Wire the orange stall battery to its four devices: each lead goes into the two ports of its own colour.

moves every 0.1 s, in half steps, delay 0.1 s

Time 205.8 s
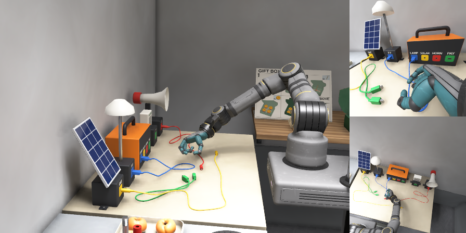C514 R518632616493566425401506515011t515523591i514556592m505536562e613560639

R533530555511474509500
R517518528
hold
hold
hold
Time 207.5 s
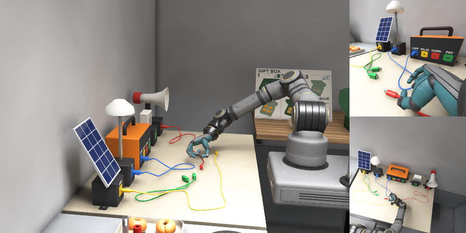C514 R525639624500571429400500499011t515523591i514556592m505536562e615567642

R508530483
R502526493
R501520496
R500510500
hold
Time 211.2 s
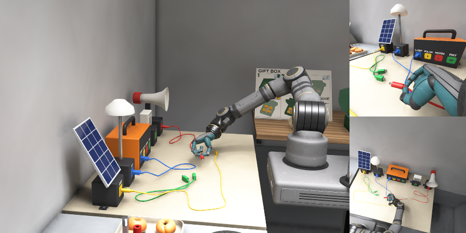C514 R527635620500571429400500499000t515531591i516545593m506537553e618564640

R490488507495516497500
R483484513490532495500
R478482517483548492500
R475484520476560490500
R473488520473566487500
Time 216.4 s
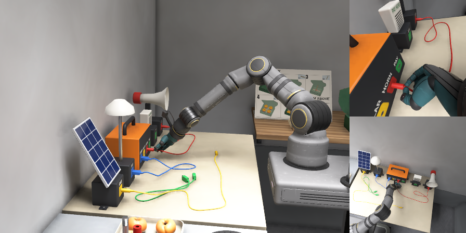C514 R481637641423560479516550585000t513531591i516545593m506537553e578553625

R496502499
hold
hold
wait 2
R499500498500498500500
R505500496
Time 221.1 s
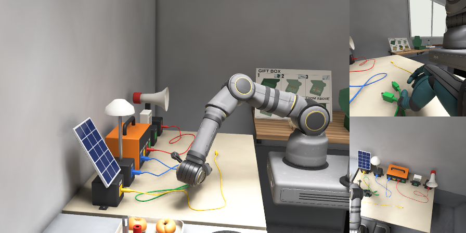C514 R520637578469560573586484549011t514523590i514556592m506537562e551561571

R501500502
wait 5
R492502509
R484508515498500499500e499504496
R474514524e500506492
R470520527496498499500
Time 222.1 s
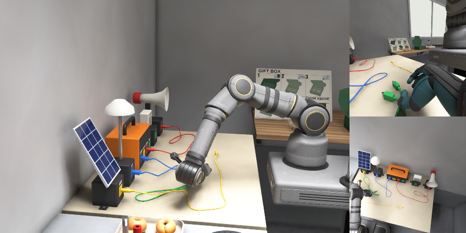C514 R519637579469561573586484549011t514523590i514556592m506537562e551561571

R475524522
R484528515
R492526509
R497520505
R499510502
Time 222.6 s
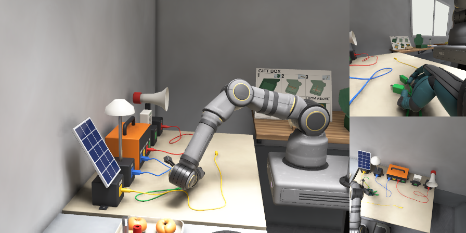C514 R514643583469562572585484550011t514523590i514556592m506537562e550565570

hold
hold
hold
hold
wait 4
R501502504t500504500i500495500
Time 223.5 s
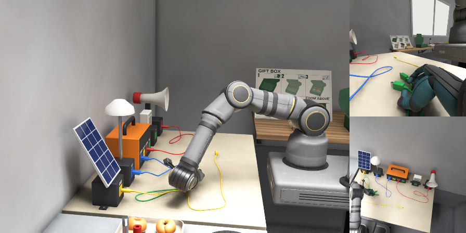C514 R514644583469562572585485550011t514523590i514556592m506537562e549566570

R503504503
R503504503i500495500
Rt500502500i500495500
Rt500502500i500495500
Ri501495500
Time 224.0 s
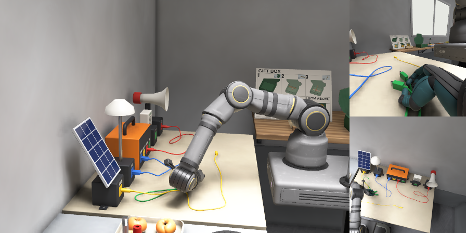C514 R514645583469562572585485550003t514527590i515549592m506537562e549566570

Rt500502500i501495500
Rt500503500i500500499
Rt500504500
Rt500505500
R501494502t500505500
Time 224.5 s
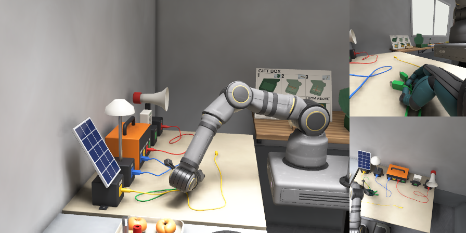C514 R514645583469562572585485550000t514530591i515547591m506537562e549566570

R501486502
R501472502
R501464502t502508495i502492496m500500499
R498458501t503513491i503487492m500500497
R500460500t502511493i502489494
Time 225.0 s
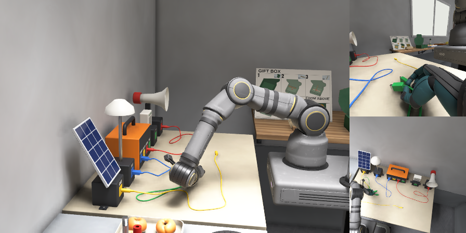C514 R514640583469562572585485550000t514533591i516548592m506537562e550563571

R500466500m500500497
R501476502m500500497
R501486502
Rm500500497
hold
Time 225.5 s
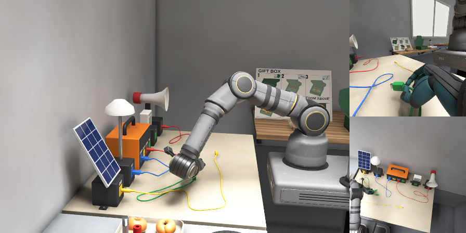C514 R514634583469562572585485550000t515534591i515548592m506537557e552559571

hold
R498490509497498505500m500500498
R495478520493492510500
R494464535486482523500
R491458548480472533500m500501498
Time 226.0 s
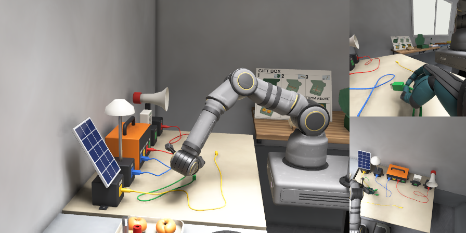C514 R513632585465563569584489553000t515534591i515548592m506537554e553556572

R491458557471464544500t502512492i503488492
R491464563464462548500t501511493i502489493
R493472569459464552500t502511493
R492478571455468553500t502513492i503486492
R489486576451474552500t503515489i501485490
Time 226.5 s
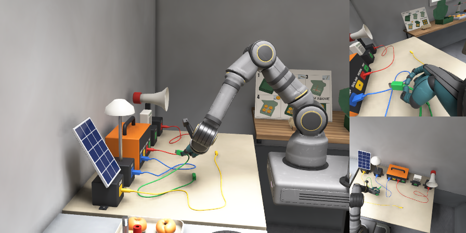C514 R510624597429557541565530570000t515533591i518548592m506538553e568535583

R487490579446480551500t503518487i501483488
R485496584444484550500t504520485i504481485
R485500586443486548500t504522482i505478482e553484545
R484506588443486540500e539502576
R484512588445484533500
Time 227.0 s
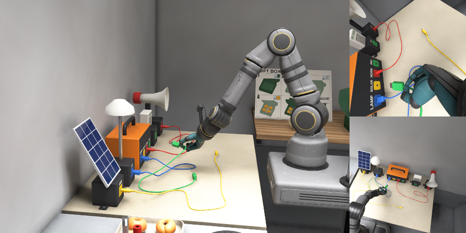C514 R506622613407535510535575556000t514534591i516548592m506538553e586524590

R479518592448482528500t505522482i505478482
R471522602449476525500
R460524614455472524500
R452528622463468517500
R448536615474466510500
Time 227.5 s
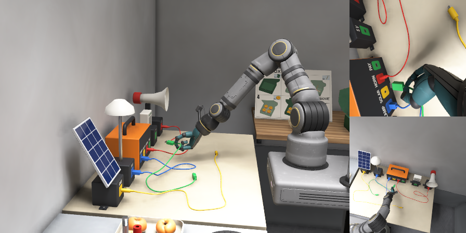C514 R500626633403517484513596526000t514534591i515548592m506538553e597537622

R442546602484470503500
R444550581493478498500
R454544555
R470532532501496498500
R484516515
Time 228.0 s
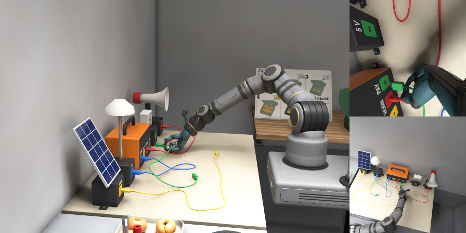C514 R489635651407514466508598519000t514534591i515548592m506538553e596562638

Rt504522483i505479483
Rt504518487i504482487m500500499
Rt503514490i503485490
Rt502512493i502488493
hold
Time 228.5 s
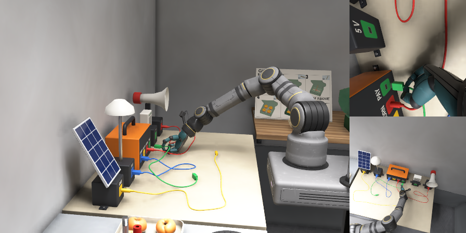C514 R488637652407515466509598520000t514534591i516548592m506538552e594564638

Ri502488492
hold
hold
hold
hold
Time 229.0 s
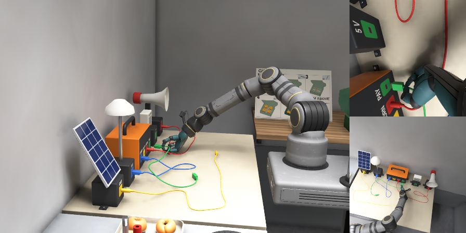C514 R488637652407515466508598520000t514533591i515547592m506538552e594564638

R496498499499498498500
R492496500498490492500
R486494502497482488500
R487494504496480487500
R488496503497486490500
R488496501
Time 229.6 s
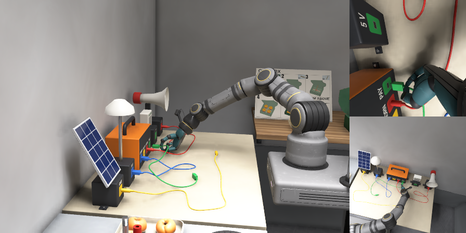C514 R486636652412520457513597519000t514533591i515547592m506538552e590565637

R487498500
R488500501
Rt503512492i503487492m500500501
R500500500t503515490i503485490
hold
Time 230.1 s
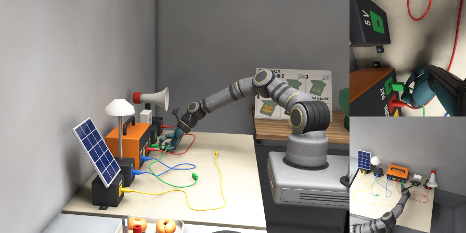C514 R485636653413521456514597519000t513533591i515548592m506538552e587566636

R499500498
hold
hold
hold
R508500498t503513492i502487492
R514498498t503512493i502488493
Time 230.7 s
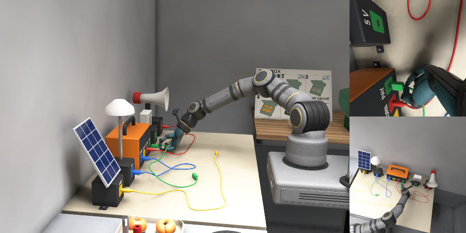C514 R485636652413521456514597519000t514533591i516547592m506538553e588566636

R514498498
hold
hold
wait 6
R498500501
R494500502500498500500
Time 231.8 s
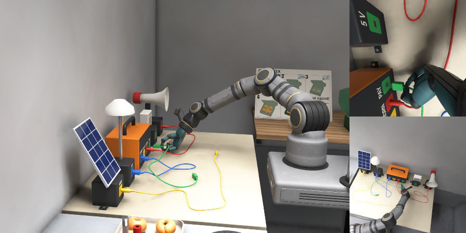C514 R487636652413521456514597519000t514533591i515547593m506538553e589565637

R490500503
R488500503
R488500501
R488500501
R488500501
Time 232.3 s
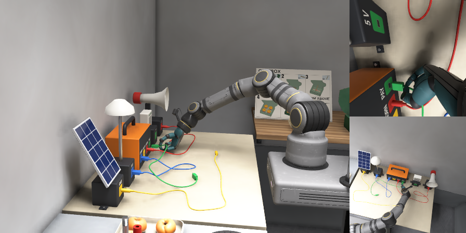C514 R485636653413521455514597519000t514533591i515547593m506538553e588566637

R500500500t503514491i503486491
Rt503515490i503485490
hold
hold
hold
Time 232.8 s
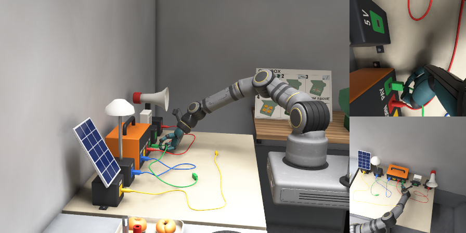C514 R485636653413521455514597519000t514533591i516547593m506538553e588566636

hold
R508500498
R514500498t503512493i502488492
R514498498
hold
hold
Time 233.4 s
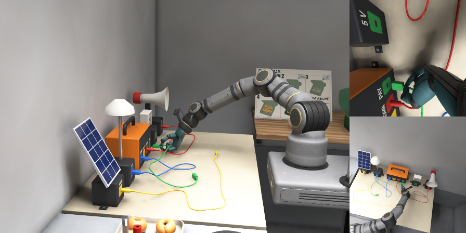C514 R487636652413521455514597519000t514533591i515547593m506538553e589565637

hold
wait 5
R496500501500498500500
R492500500501496502500
R490500501501494504500
R490500501
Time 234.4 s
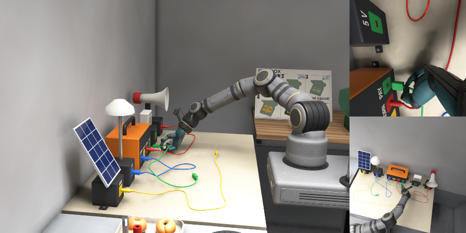C514 R487636652414520454513597519000t514533591i515547593m506538553e589566637

R488498501
R488498501
R488500501
R500500500t503513492i503487492
R499500498t503514491i503486491
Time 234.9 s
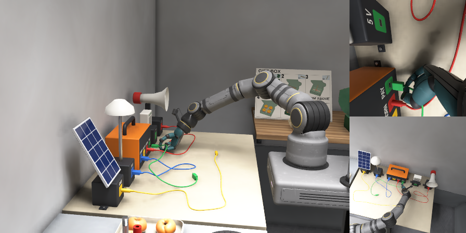C514 R485636653414520453511597520000t514533591i515548592m506538553e587568637

hold
hold
hold
hold
Rt503512493i503488493
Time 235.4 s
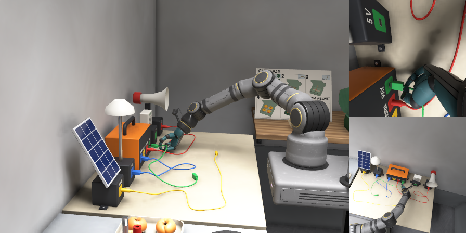C514 R485636652414520453511597520000t514534591i515547593m506538553e588567637

hold
hold
Ri503488492
R500500500
R508500498
R514500498
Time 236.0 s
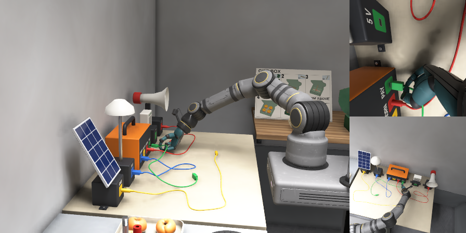C514 R485636652414520453511597520000t514533591i515547593m506538553e588567637

hold
hold
R501500498
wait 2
R500498500
hold
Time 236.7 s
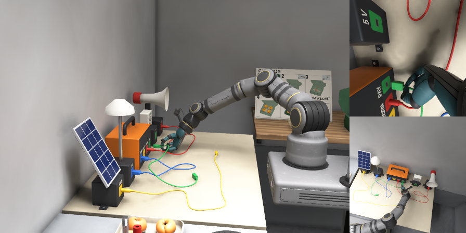C514 R487636652414520453511597520000t514533591i515547593m506538553e589566637

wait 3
R496500501499496498500
R492500502499494498500
R490498501
R490498501
R488498501
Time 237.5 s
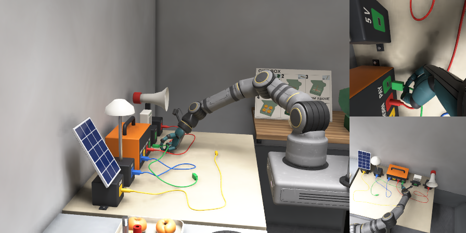C514 R486636652415520451512597520000t514533591i515547593m506538553e588567637

R488500501
R490500501
Rt503513492i503487492
Rt503515490i503485490
R498500501t504519487i504482487
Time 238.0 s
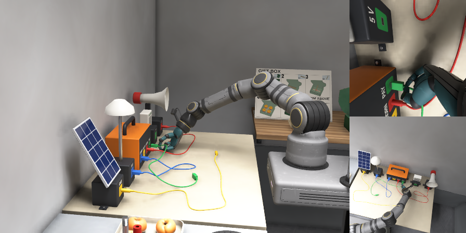C514 R485636653416520450512597520000t514534591i515547593m506538553e586568637

hold
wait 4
Rt505521484i505479483
R494500500t505523482i505478481
R487500500
R484500501
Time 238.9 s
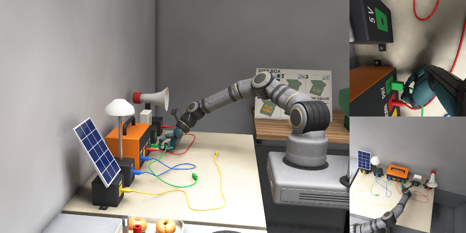C514 R485636653415520450512597520000t514534591i515548593m506538553e586568637

R481498499
R479498500
R479500500
R475498499
R471498500
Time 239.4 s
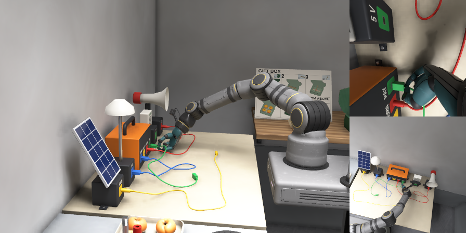C514 R484636653416520450512597520000t512534590i515548593m506538553e585569636

R475500499
R470500496
R496502499500500500500
R498500499
hold
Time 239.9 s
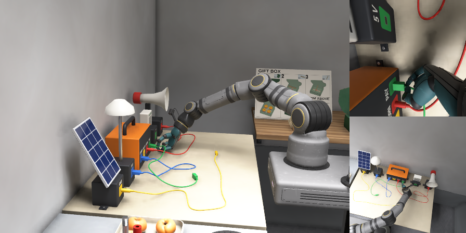C514 R483636653416521451512597520000t512535590i515549593m506538553e583570636

hold
hold
hold
R501498496
R505498494501500502500
R507498494
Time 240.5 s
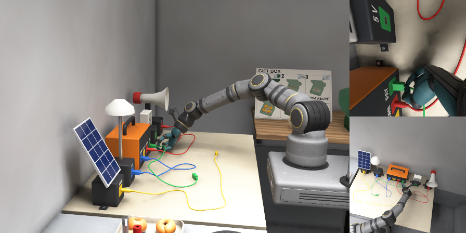C514 R483636653416521451512597520000t512535590i515549593m506538553e584569636

Rt506520485i505478483
Rt506522482i505477480
hold
Rt505521484i505479482
Ri505478482
R500500500t504515489i504484487m500499502
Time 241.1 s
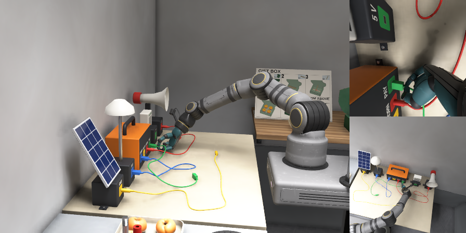C514 R483636652415520451512597520000t513534591i515548593m506538553e585568636

Rt502501498i501497495m500498506
Rt501491500i499506498m499500506
Rt501488501i499508499m499500507
Rt500488501i498509501m500500502
Rt500494500i499505500m500500502
Rt500499499m500500502
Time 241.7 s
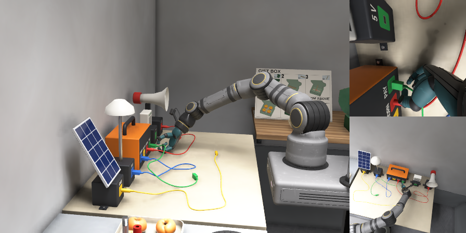C514 R483636652415520451512597520009t514524591i515554591m505537560e585568636

Ri500503500m500500502
R501502502t500501500
R501500502
R501498502i499503501
R502496499
R509488495497506505500
R518476484496514507500
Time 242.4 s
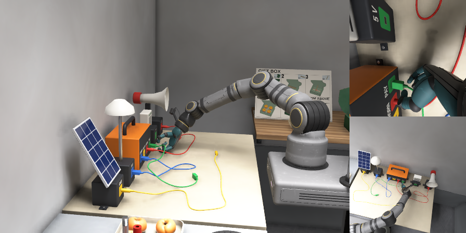C514 R484635652415520451512597520011t514523590i514557592m505537562e585568636

R533460461496532514500i500499500
R543450433498548515500i500498500
R551454402509562508500
R555468382519564494500
R550484392527554484500
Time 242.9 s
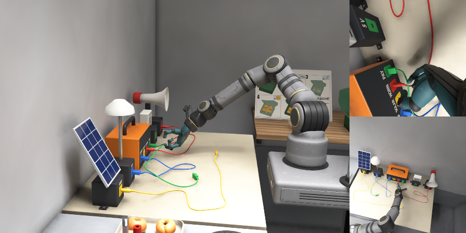C514 R491627641403513479509598518011t514523590i514556592m505537562e596552634

R539492414529540479500
R530492433529528477500e434422336
R523490437529524477500e446446343
R522490439528520475500e461466357
R519494438530518473500e471482379
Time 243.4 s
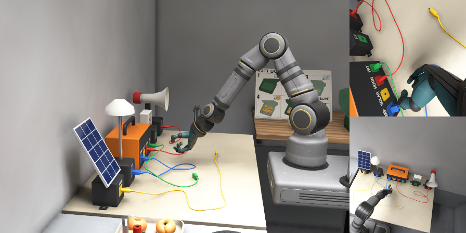C514 R499625624405528510530590533011t514523590i514556592m505537562e584529601

R519498438530516468500e480492410
R522504433533518463500
R529508421540520453500
R536512408545524441500
R540514401547530434500
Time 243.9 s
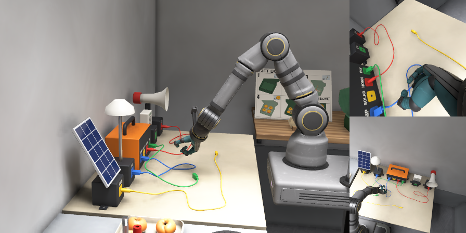C514 R505626611418546533557568547011t514523590i514556592m505537562e579527582

R542518402544534431500
R544522406542538429500
R545528412536540431500
R551534418533538434500
R552538429527530442500
